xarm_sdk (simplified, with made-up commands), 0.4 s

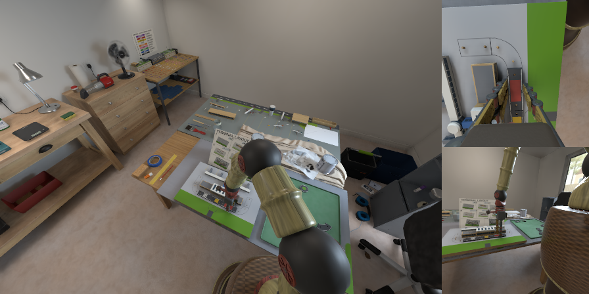R 463 194 54, 0 1 -100, -94 33 0, 35. Base. Camera 56 204 1048, 67 8 -73, 12 -99 0
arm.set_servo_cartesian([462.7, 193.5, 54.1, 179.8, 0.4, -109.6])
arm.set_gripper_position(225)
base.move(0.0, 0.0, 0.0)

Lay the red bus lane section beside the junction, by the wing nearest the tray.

arm.set_servo_cartesian([462.6, 193.2, 53.5, 180.2, 0.5, -109.5])
arm.set_gripper_position(323)
base.move(0.2, 0.2, 0.0)
